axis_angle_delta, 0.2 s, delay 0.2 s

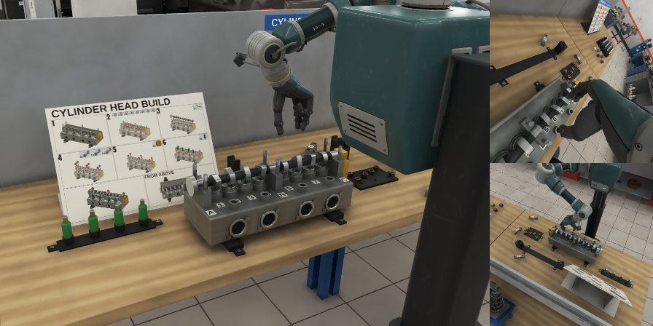R 449 -48 238, -15 2 -99, 27 -96 -6, 60, tips 15 12 124, 24 88 125, 6 87 125, -10 40 66, -21 39 60. Base. Camera -462 587 640, 79 -44 -42, -48 -88 3

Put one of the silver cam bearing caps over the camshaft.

position: 1.9 -10.4 -1.8; rotation: -0.08 -0.36 -0.93 5.2; gripper: 3.2; thumb: 0.0 0.9 0.0; index: 0.0 -2.0 0.0; middle: 0.0 -1.8 0.0; little: 0.0 0.0 0.0
base: 0.0 0.0 0.0
